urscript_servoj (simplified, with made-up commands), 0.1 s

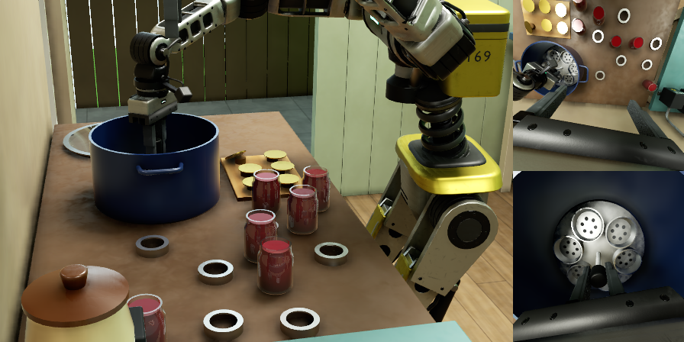R joints 94 1 -113 53 -72 75 -104, 545 -10 105, 0 0 -100, 45 89 0, 25. L joints 134 30 -115 71 -55 101 -143, 485 199 405, 0 0 -100, 0 100 0, 110. Torso joints 415. Base. Camera 413 1402 637, -5 -92 -38, -100 5 0
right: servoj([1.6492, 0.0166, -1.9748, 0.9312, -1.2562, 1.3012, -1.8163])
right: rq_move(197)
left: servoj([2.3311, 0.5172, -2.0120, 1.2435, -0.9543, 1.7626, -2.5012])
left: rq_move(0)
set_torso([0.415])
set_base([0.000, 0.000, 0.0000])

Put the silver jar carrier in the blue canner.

right: rq_move(153)
left: servoj([2.3313, 0.5175, -2.0120, 1.2443, -0.9543, 1.7624, -2.5008])
set_base([0.000, 0.000, -0.0001])
